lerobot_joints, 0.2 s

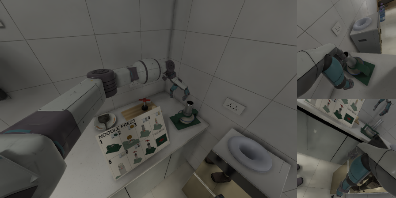R joints -34 12 23 138 48 -73 -43, 245 -299 26, 0 0 -100, 82 58 -1, 119, tips 21 -14 152, 30 130 154, 6 130 154. L joints 88 23 -87 59 113 -64 -59, 815 17 245, 0 1 -100, -5 100 1, 72, tips 21 -11 153, 30 -104 155, 6 -104 154. Torso joints 568. Base. Head 18 38. Camera 109 28 755, 74 25 -62, 31 -95 0
{"right_j1.pos": -33.6, "right_j2.pos": 12.0, "right_j3.pos": 22.5, "right_j4.pos": 137.6, "right_j5.pos": 48.0, "right_j6.pos": -73.0, "right_j7.pos": -42.5, "right_grip.pos": 100, "right_thumb_x.pos": 21.3, "right_thumb_y.pos": -13.6, "right_thumb_z.pos": 151.9, "right_index_x.pos": 29.9, "right_index_y.pos": 129.6, "right_index_z.pos": 153.6, "right_middle_x.pos": 5.8, "right_middle_y.pos": 130.3, "right_middle_z.pos": 154.5, "left_j1.pos": 87.9, "left_j2.pos": 22.5, "left_j3.pos": -86.5, "left_j4.pos": 58.8, "left_j5.pos": 113.4, "left_j6.pos": -64.3, "left_j7.pos": -59.1, "left_grip.pos": 61, "left_thumb_x.pos": 21.3, "left_thumb_y.pos": -11.5, "left_thumb_z.pos": 153.0, "left_index_x.pos": 29.9, "left_index_y.pos": -104.4, "left_index_z.pos": 154.6, "left_middle_x.pos": 5.6, "left_middle_y.pos": -104.1, "left_middle_z.pos": 154.4, "t1.pos": 568.4, "forward.pos": 0.0, "left.pos": 0.0, "turn_left.pos": 0.0, "pan.pos": 18.3, "tilt.pos": 38.4}

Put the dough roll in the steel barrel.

{"right_j1.pos": -33.5, "right_j2.pos": 12.1, "right_j3.pos": 22.5, "right_j4.pos": 137.6, "right_j5.pos": 47.9, "right_j6.pos": -73.1, "right_j7.pos": -42.4, "right_grip.pos": 100, "right_thumb_x.pos": 21.2, "right_thumb_y.pos": -13.5, "right_thumb_z.pos": 151.9, "right_index_x.pos": 30.0, "right_index_y.pos": 129.5, "right_index_z.pos": 153.6, "right_middle_x.pos": 5.7, "right_middle_y.pos": 130.2, "right_middle_z.pos": 154.5, "left_j1.pos": 88.2, "left_j2.pos": 29.9, "left_j3.pos": -90.0, "left_j4.pos": 68.3, "left_j5.pos": 107.1, "left_j6.pos": -52.6, "left_j7.pos": -39.9, "left_grip.pos": 61, "left_thumb_x.pos": 21.4, "left_thumb_y.pos": -11.9, "left_thumb_z.pos": 153.0, "left_index_x.pos": 29.9, "left_index_y.pos": -103.9, "left_index_z.pos": 154.6, "left_middle_x.pos": 5.6, "left_middle_y.pos": -103.7, "left_middle_z.pos": 154.5, "t1.pos": 568.0, "forward.pos": 0.0, "left.pos": -0.1, "turn_left.pos": 0.0, "pan.pos": 18.2, "tilt.pos": 38.4}
